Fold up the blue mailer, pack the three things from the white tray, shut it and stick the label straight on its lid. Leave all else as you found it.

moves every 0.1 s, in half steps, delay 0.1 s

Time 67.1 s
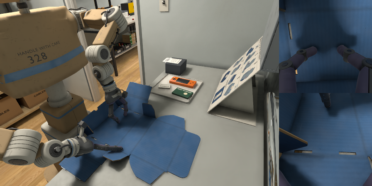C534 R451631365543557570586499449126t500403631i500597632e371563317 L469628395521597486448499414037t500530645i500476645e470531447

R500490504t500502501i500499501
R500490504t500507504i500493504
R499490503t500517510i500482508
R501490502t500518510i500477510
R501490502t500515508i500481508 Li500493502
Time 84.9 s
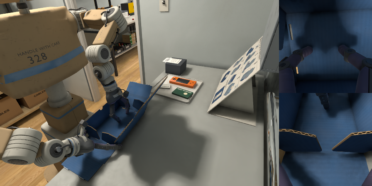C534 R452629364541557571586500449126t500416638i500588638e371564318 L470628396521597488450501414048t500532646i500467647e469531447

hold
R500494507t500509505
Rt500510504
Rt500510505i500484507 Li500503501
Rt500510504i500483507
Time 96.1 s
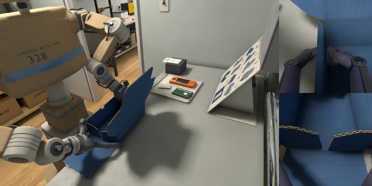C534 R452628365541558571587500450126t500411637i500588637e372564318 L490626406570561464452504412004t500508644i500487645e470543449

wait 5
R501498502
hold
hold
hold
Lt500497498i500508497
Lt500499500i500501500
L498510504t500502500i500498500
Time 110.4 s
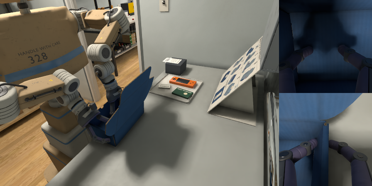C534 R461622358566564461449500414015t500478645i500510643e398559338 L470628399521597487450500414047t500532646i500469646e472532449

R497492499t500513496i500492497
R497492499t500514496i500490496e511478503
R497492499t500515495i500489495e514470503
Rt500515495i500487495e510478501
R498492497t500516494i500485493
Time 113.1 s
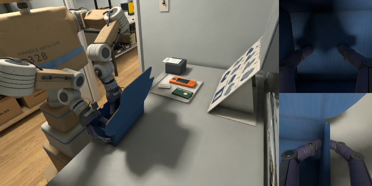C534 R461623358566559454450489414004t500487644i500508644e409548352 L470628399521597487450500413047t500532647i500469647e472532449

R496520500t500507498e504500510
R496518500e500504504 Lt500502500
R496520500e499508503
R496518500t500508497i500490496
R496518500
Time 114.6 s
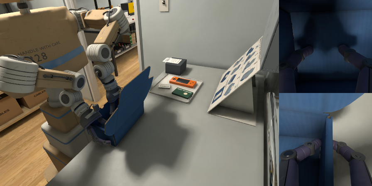C534 R461626358564562454450489414011t500483645i500511644e410546352 L470628399522597488450500413047t500533646i500469647e471532449

R497508499499500494500t500493501i500510502
R496498498508500490500t500497501i500508502 Li500491502
R498488497517502485500 Lt500500501
R498486497512502485500
R497492502505500492500i500501500
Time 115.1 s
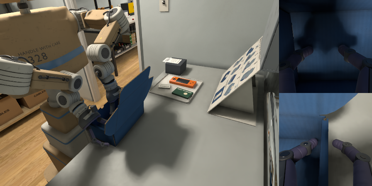C534 R461624357567561459448499414027t500477646i500521647e408544347 L470628399522597488450500413047t500532646i500468647e471532449

Ri500501500 Lt500501500
hold
hold
Li500492502
Rt500505500i500495500 L497506507t500507500i500486501
R499498503 L497482507t500518500i500475500
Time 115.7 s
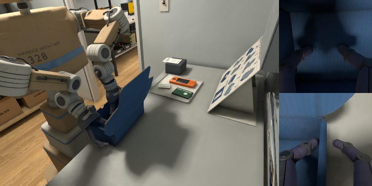C534 R461624358568561459449500414026t500479646i500521647e408545347 L470628399522597488450501413048t500533646i500468647e471531449

R499500503t500505500i500495500 L500448507t500520499i500472499
Rt500505500i500495500 L506406510495500496500t500510500i500485499
Rt500500499i500495500 L513388520495502492500t500499500i500496499
Rt500499500i500495500 L522396536495502489500i500502499
R497498502i500495500 L532420555498500489500i500508500e511422552
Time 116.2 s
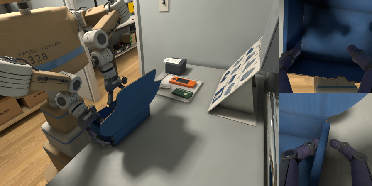C534 R461625358568561459449500414014t500483646i500513647e408545347 L472607403526595484449500414085t500547646i500446647e474517456

Ri500495500 L548442588502498492500i500508500e520430574
Ri500495500 L560456616505498492500i500507500
Ri500494500 L566472621507496493500i500504500
R498496501t500504499i500495498 L571480614508496490500
R501496490500504500500t500512495i500485492 L584488586506496487500
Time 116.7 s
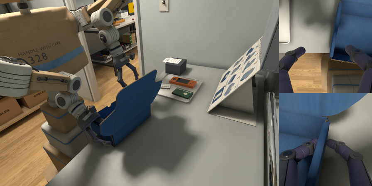C534 R461625358568561459449500414010t500482646i500508647e408545347 L486598427532594487451505413076t500546646i500454646e481505480

R504498476500508500500t500523490i500472482 L604492565504496483500
R506498472500510500500t500527486i500466476 L623494539503496479500
R505498474500510500500t500525487 L627496522502498477500
R503496482 L586496513501498483500
Rt500523488 L532496506
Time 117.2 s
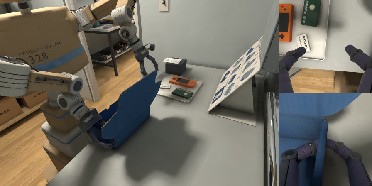C534 R463625352565561454443500418003t500486645i500506645e407544345 L516596439547588490454515412075t500546646i500454646e485509493

hold
hold
hold
hold
R496498500 L498498497
L496498493
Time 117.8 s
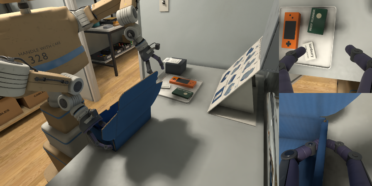C534 R463625352565561454443500418003t500486645i500506645e407544345 L518596440549587490455515412075t500546646i500454646e485509493

hold
hold
hold
B501502500
B505511500
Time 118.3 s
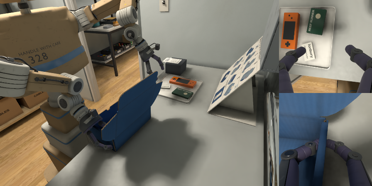C534 R463625352565561454443500418003t500486645i500506645e407544346 L517596439549587490455516412075t500546646i500454646e485509492

B511525500
B516537500
B518544500
B518544500
B515535500
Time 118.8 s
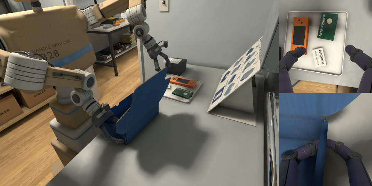C534 R478625362565561454443500418003t500486645i500506645e423544357 L532597449548587491455515412075t500546646i500454646e501509503

R492496498 B509520500
hold
hold
hold
hold
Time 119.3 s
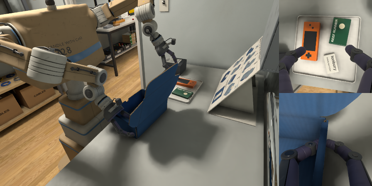C534 R483625365565561454443500418003t500486645i500506645e428544360 L537596453549587490455516412075t500546646i500454646e506509506

hold
hold
hold
hold
hold
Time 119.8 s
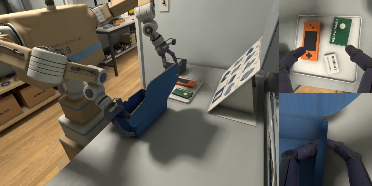C534 R484625366565561454443500418003t500486645i500506645e428544360 L538596453549587490455515412075t500546646i500454646e506509506

hold
R500496500500498500500 L503504505484474505500t500505500i500495500
R503496501500496500500 L508510509469446510500
R504496500500494500500 L512514511462434514500i500496500
R504496500 L513514513464434513500
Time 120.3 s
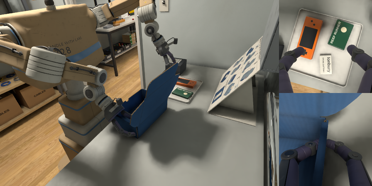C534 R485625366566561456445499417003t500486645i500506645e428543359 L540599455546588490483497401084t500550646i500450647e507513510

R504496500502496499500 L515512512464434513500
R504496500502494499500 L512512511465432515500
R503496498500494500500 L512512511465432515500
R503496498500494500500 L512512511466434514500
L512514511467432516500
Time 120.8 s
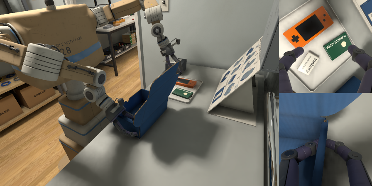C534 R487624366568561459449500414003t500486645i500506645e427540358 L545603458541591487550467420084t500551646i500450646e509519516

R498498501 L512514511467432516500e503520512
L512514511469432515500e502516511
L512512511470432516500
L512512511470430516500
L512512511470430516500
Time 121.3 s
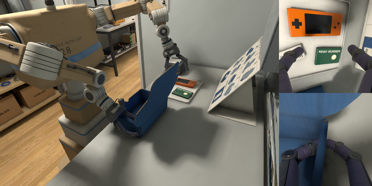C534 R487625366568561459449500414003t500486645i500506645e427540357 L548607461536592486587462469084t500551646i500450646e509524520

R497496499 L512514511473430517500
L512514511473428517500
L512512511473428517500
L512512511475430516500
L512512511476430518500
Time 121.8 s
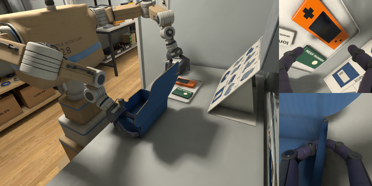C534 R487625366568561460449500414003t500486645i500506645e427540357 L552612464531594484590477537084t500551646i500450646e510530522

L512512511476428518500
L514512510476428518500
L512512511480434517500e502512492
L505506508487458510500
L501498502495484503500
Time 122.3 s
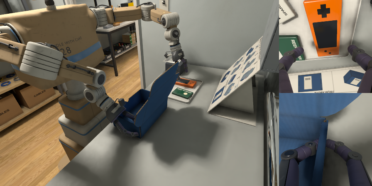C534 R487625366568561460449500414003t500486645i500506645e427540357 L555615467526595483556499583084t500551646i500450646e510534523

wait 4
L496496500
hold
hold
hold
Rt500512495i500482491 L494514501
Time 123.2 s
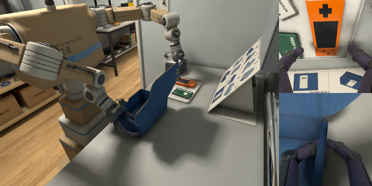C534 R487625366568561459449500414003t500486645i500506645e427540357 L555615467526595483556500583084t500551646i500450646e510534523

Rt500499500i500499500 L492534503500502500500
Rt500498500i500502500 L492542503500504500500
R497492502503502501500t500496500i500504500 L496536500
R490472511510506508500t500490500i500515500 L497532499
R484448519515510517500t500480500i500525500 L497526499
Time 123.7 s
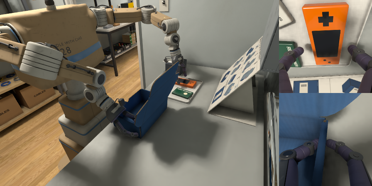C534 R487624366567562460448501414011t500482645i500509646e427539357 L555624467525595483557500582084t500551646i500450646e510539522

R479430523520508525500t500486500i500520500 L496514500
R476424522523504533500t500495500i500511500
R469422519526500534500e477424474
R462424512530500529500e462426462
R448430492542500519500
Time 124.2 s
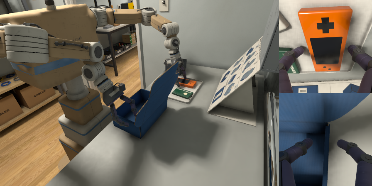C534 R481607372549583472444504417045t500468646i500530646e422521351 L555627468525595483557500582084t500551646i500450646e510540522

R432432470558502506500
R418440447571504496500
R412446435576508490500 L496496498
R432458448560506491500
R466478476529502494500
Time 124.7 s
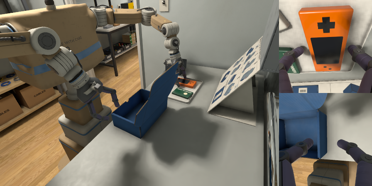C534 R462592362548586517442546433045t500469646i500530646e380524322 L554627467525595483557500582084t500551646i500450646e509540522

hold
hold
hold
hold
Lt500493500i500505500
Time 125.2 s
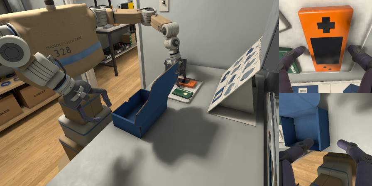C534 R460591361549584523442551436045t500469646i500530646e377525322 L555627467525595483557500582084t500551646i500450646e510540522

hold
Li500505500
Lt500499500i500505500
Li500505500
Lt500499500i500505500
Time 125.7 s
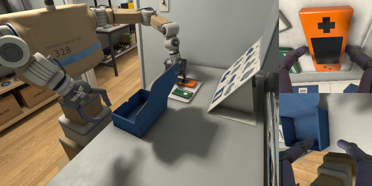C534 R460591361549584523442551436045t500469646i500530646e377525322 L554627467525595483557500582072t500545646i500456646e509540522

Lt500496500i500505500
Lt500495500i500505500
Lt500501500i500505500
Lt500502500i500505500
Lt500495500i500506500
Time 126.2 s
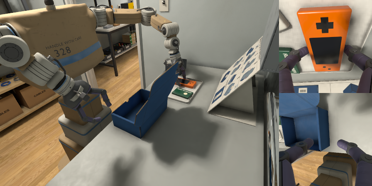C534 R460591361549584523442551436045t500469646i500530646e377525322 L554627467525595483557500582065t500543646i500462647e510540522

Lt500487499i500515498
Lt500481497i500523494
Lt500482497i500525494
Lt500481497i500527493
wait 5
L498492501
L498472501
L494448499500502500500
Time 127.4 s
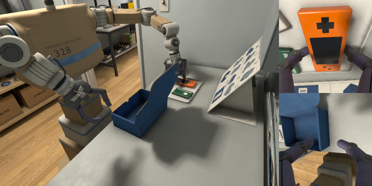C534 R460591361549584523442551436045t500469646i500530646e377525322 L555626467525595483557500582060t500541646i500464646e510540522

L480434491500508500500
L460430478500520500500
L428432453500542500500
L398436431500560500500
Re503500501 L386446423500570500500e502470473
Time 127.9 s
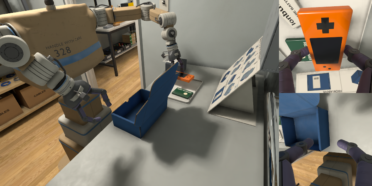C534 R460591361549584523442551436045t500469646i500530646e377525322 L544611460521595477573500568060t500541646i500464646e509532524

L388460422500576500500e503474463
L390468422501582502500e504480450
L391472419501588502500e503482437
L399478414499584503500
L411490414501576502500
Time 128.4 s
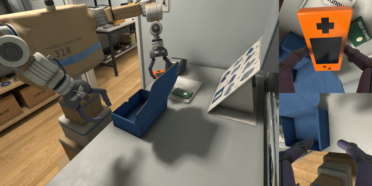C534 R460591361549584523442551436045t500469646i500530646e377524322 L515602439502595469600499504060t500541646i500464646e510526511

L426492404500568500500
L441496398500558500500
L452500393498550501500
L459504396498542501500
L466510411497528499500
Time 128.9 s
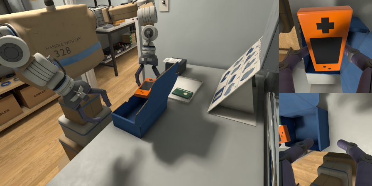C534 R460591360549584523442551436045t500469646i500530646e377524322 L498602410484595474585501448060t500541646i500464646e503525481

L471520431497514499500
L478544453
L485564469
L494568487499500498500
L497562499
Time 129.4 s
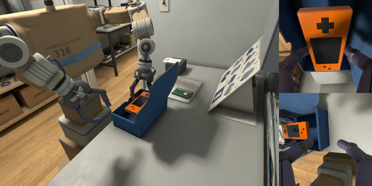C534 R460591360549584523442551436045t500469646i500530646e377524322 L493613398482595475582501442060t500541646i500464646e495533467

L500556504
L499548506
L500536504
L499524503
hold
